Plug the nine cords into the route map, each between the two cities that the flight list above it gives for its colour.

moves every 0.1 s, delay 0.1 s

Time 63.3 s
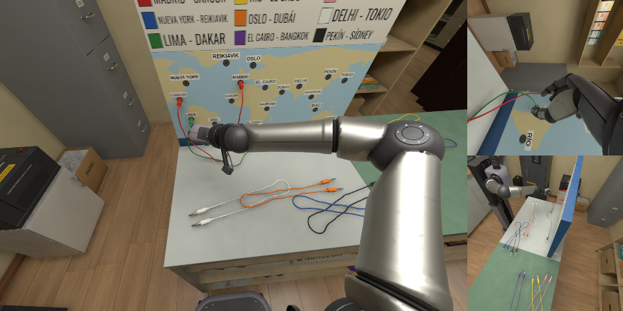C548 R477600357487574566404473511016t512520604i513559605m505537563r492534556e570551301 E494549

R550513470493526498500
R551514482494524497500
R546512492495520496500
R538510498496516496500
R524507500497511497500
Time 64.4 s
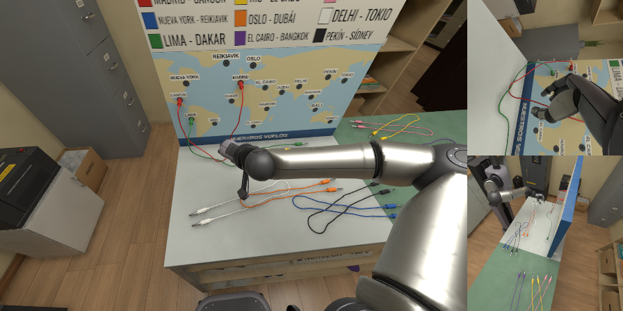C548 R502607347515580558415480549016t512520604i513559605m505537563r492534556e585555293 E494549

R520507500499508493500
R535512505498513489500
R546515512498516487500
R553516522499518488500
R557516531500519489500
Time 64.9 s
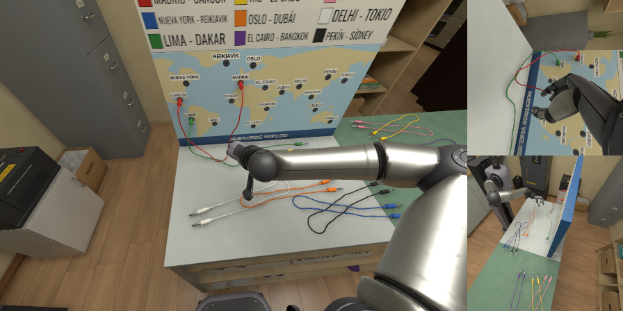C548 R511610349528579554420488558016t512520604i513559605m505537563r492534556e587555291 E494549

R557515539500520491500e505508498
R556514543500520493500
R554514547500521494500
R552514549501521495500
R550515551501521496500
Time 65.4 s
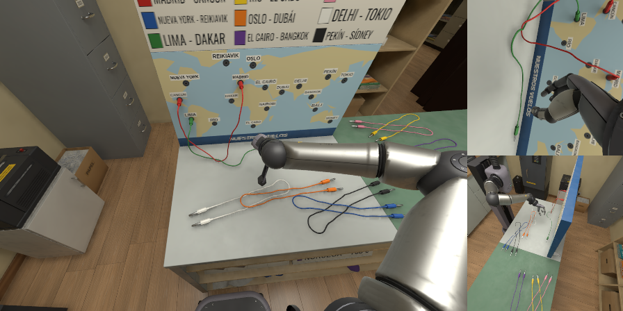C548 R534616363550575543437497578016t512520604i513559605m505537563r492534556e588557291 E494549

R550515552501521496500
R548517553501522496500
R547519552501522496500e471518524
R541522547501521496500e468522524
R535524539501519497500e469525521
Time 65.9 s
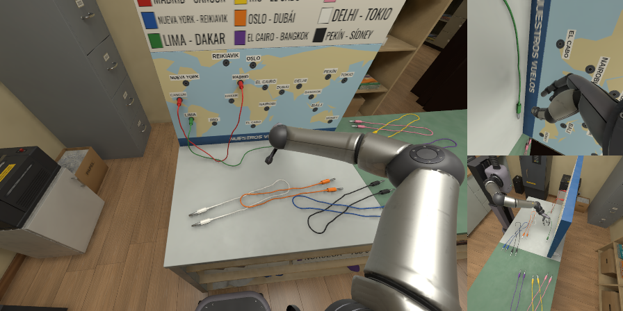C548 R555622383565572526463500593016t512520604i513559605m505537563r492534556e580560298 E494549

R526524527501514498500
R518522517
R509515508
R504508503
hold
